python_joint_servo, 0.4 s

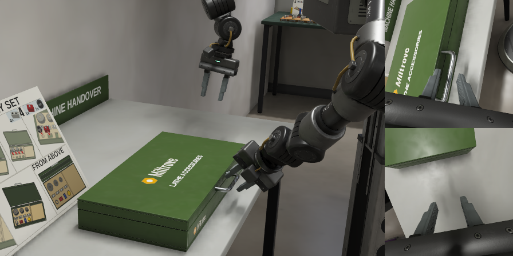R joints 80 25 -115 126 -68 -35 117, 387 -165 179, 18 7 -98, 93 -35 14, 45. L joints 25 61 -92 109 9 -11 -26, 348 239 73, 44 -60 -67, -68 26 -68, 33. Torso joints 945. Base. Camera 513 1497 632, -4 -95 -32, -100 3 4
right.servo_j([1.395, 0.439, -2.003, 2.194, -1.188, -0.606, 2.045])
right.gripper.move(0.045)
left.servo_j([0.440, 1.060, -1.610, 1.905, 0.155, -0.190, -0.453])
left.gripper.move(0.033)
torso.move(0.945)
base.move(0.000, 0.000, 0.000)

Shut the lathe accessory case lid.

right.servo_j([1.396, 0.440, -2.003, 2.194, -1.188, -0.604, 2.045])
right.gripper.move(0.055)
left.servo_j([0.442, 1.176, -1.601, 2.024, 0.142, -0.194, -0.451])
left.gripper.move(0.048)
